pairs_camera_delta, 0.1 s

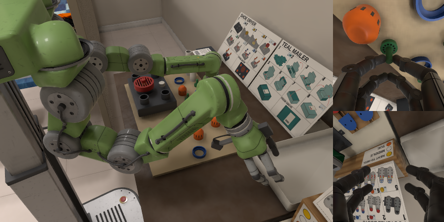R 257 137 629, 61 67 43, 18 -64 75, 60, tips 18 -38 147, 18 38 147, -18 38 147, -18 -38 147. L 239 -90 1287, 19 46 87, -93 -19 30, 8, tips 19 13 146, 18 -11 146, -18 -7 146, -18 4 146. Base. Camera 839, -6 -76 -65

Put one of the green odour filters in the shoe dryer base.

R: grip=+1 thumb thumb_x=+0 thumb_y=+0 thumb_z=+0 index index_x=+0 index_y=+0 index_z=+0 middle middle_x=+0 middle_y=+0 middle_z=+0 ring ring_x=+0 ring_y=+0 ring_z=+0 | L: position x=-2 y=-5 z=-4 rotation rx=+0.0 ry=-0.2 rz=-0.1 grip=-8 thumb thumb_x=+0 thumb_y=-8 thumb_z=-3 index index_x=+0 index_y=+12 index_z=-5 middle middle_x=+0 middle_y=+12 middle_z=-6 ring ring_x=+0 ring_y=-13 ring_z=-6
